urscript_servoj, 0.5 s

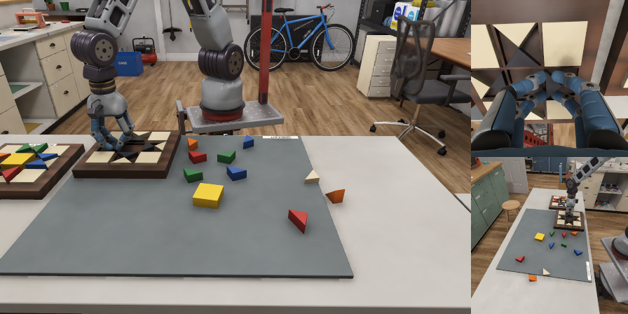R joints 51 22 118 -2 42 56, 593 -364 49, -3 1 -100, -27 -96 0, 7, tips 18 -11 146, 18 11 146, -18 10 146, -18 -12 146. Torso joints 344. Camera 1404 -242 443, -83 22 -50, 26 97 0
servoj([0.8884, 0.3879, 2.0521, -0.0297, 0.7270, 0.9799])
rq_move(241)
set_thumb([0.018, -0.011, 0.146])
set_index([0.018, 0.011, 0.146])
set_middle([-0.018, 0.010, 0.146])
set_ring([-0.018, -0.012, 0.146])
set_torso([0.344])

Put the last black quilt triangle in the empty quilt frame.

servoj([0.8960, 0.3726, 2.0805, -0.0006, 0.6837, 0.9503])
rq_move(243)
set_thumb([0.018, -0.012, 0.146])
set_index([0.018, 0.012, 0.146])
set_middle([-0.018, 0.011, 0.146])
set_ring([-0.018, -0.013, 0.146])
